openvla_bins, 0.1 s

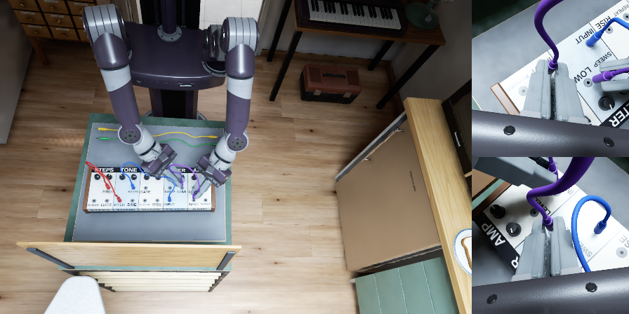R -181 75 1069, 50 67 55, -52 74 -43, 9. L -120 111 1059, -55 74 39, -74 -65 20, 8. Base. Camera 1111, 14 -43 -89

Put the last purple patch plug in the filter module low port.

128 129 131 129 128 128 0 128 129 131 128 128 128 0 128 128 128
